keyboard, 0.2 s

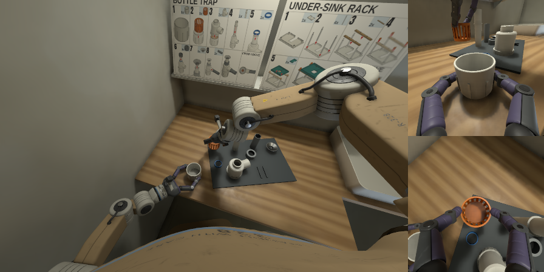R 53 521 404, -19 84 51, 94 0 34, 53, tips 0 -35 146, 0 35 146. L -50 611 273, 78 17 60, 61 0 -80, 61, tips 0 38 146, 0 -39 146. Base. Camera 638, 0 77 63, 100 0 0

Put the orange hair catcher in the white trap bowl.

R> a26 r14 s36 q7 x15 thumb 0 -1 1 index 0 2 1 L> x15
